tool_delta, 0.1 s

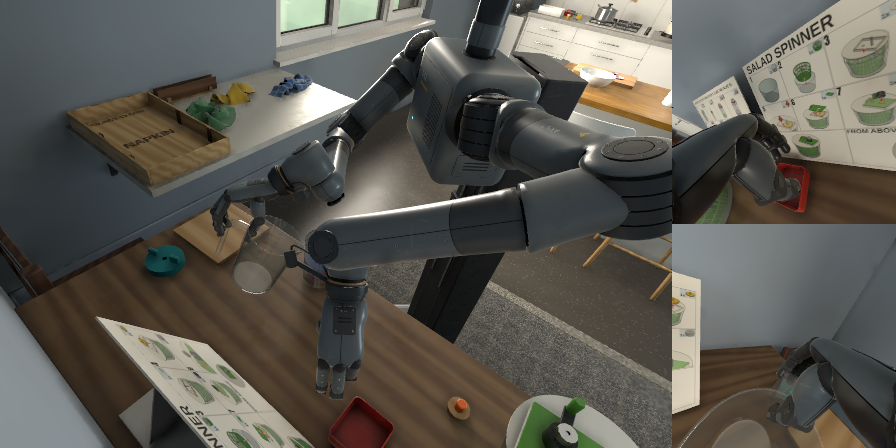R -163 548 583, -27 92 -27, -96 -27 5, 39, tips 16 17 124, 26 71 125, 6 73 125, -14 64 121. L 44 577 302, 0 100 0, -2 0 100, 38, tips 16 -19 124, 26 -74 124, 6 -74 125, -13 -40 66. Base. Camera 747, 6 65 75, 100 -10 0

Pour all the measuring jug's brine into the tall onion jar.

R493504515509496514485t506540486i498478493m500483493r500500500 L500500500t500500500i500501500m500499500r500500500 B500500500
